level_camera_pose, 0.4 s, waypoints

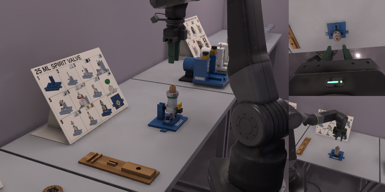R 112 306 1257, 0 100 0, 46 0 89, 36. Base. Camera 578, 0 34 94, 100 0 0
R528576564500600500546500589036 B500500500

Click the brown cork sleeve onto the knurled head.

done
